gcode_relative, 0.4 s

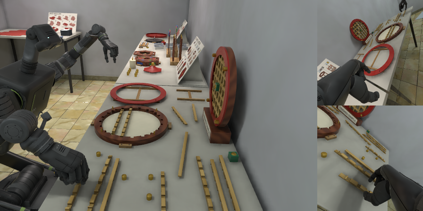R 500 -495 45, 5 0 -100, 100 3 5, 17, tips 15 24 124, 15 70 125, 6 44 74, -10 41 66, -21 39 60. L 402 477 153, 13 -12 -98, -75 64 -17, 41, tips 15 -8 124, 15 -85 126, 6 -44 74, -10 -40 66, -21 -39 60. Base. Camera 745 -1026 547, -1 91 -42, 100 3 4

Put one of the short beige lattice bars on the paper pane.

T1 G91 G1 X-1.2 Y3.2 Z-23.8 A-0.2 B-0.4 C-0.4 S10.3
T1 M100 (thumb) 0.0 3.9 0.0
T1 M100 (index) -0.4 -6.1 0.1
